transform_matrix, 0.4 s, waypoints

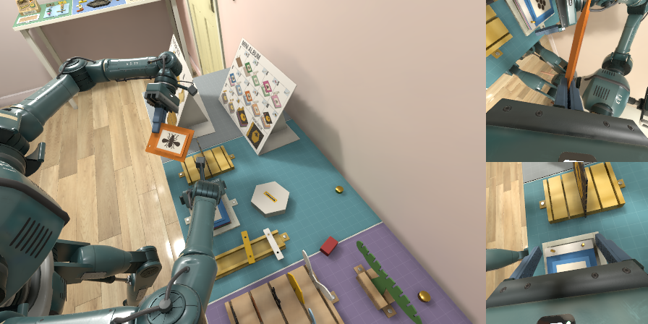R 463 69 40, 1 64 -77, 100 -2 0, 103. L 403 207 217, -49 -72 -49, -37 -34 86, 2. Base. Camera 434 -433 711, 22 62 -75, 91 -40 -7
right matrix: 0.011 1.000 0.013 0.463 0.771 -0.017 0.637 0.069 0.637 0.003 -0.771 0.040; gripper: 0.103
left matrix: 0.786 -0.372 -0.494 0.403 -0.611 -0.340 -0.715 0.207 0.098 0.864 -0.494 0.217; gripper: 0.002
base: 0.000 0.000 0.000

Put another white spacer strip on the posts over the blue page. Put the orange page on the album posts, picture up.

right matrix: 0.013 1.000 0.015 0.463 0.771 -0.020 0.636 0.061 0.637 0.003 -0.771 0.051; gripper: 0.104
left gripper: 0.000
